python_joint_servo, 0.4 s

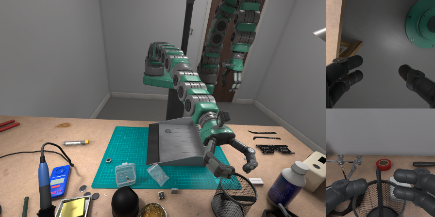R joints -26 28 0 5 -2 -1 94, 1002 266 937, 87 44 -23, 45 -89 -2, 30, tips 0 -24 129, 12 23 130, -12 23 130. L joints 11 2 6 30 -14 18 24, 438 310 962, 0 0 -100, -89 -46 0, 48, tips 0 33 146, 12 -32 147, -12 -32 147. Camera 1266 128 1214, -86 -17 -48, -23 97 7
right.servo_j([-0.455, 0.490, -0.007, 0.092, -0.041, -0.012, 1.637])
right.gripper.move(0.030)
right.move_thumb(0.000, -0.024, 0.129)
right.move_index(0.012, 0.023, 0.130)
right.move_middle(-0.012, 0.023, 0.130)
left.servo_j([0.193, 0.030, 0.100, 0.525, -0.242, 0.321, 0.412])
left.gripper.move(0.048)
left.move_thumb(0.000, 0.033, 0.146)
left.move_index(0.012, -0.032, 0.147)
left.move_middle(-0.012, -0.032, 0.147)

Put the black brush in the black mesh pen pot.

right.servo_j([-0.469, 0.390, 0.003, 0.216, -0.029, -0.076, 1.619])
